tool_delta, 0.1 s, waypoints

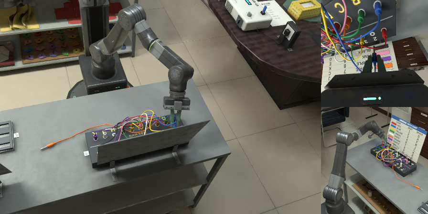R 192 1082 736, 2 79 -62, 100 1 5, 14. Base. Camera 1232, 9 79 60, 99 -12 0

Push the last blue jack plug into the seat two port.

R534497522499500500486 B500499500
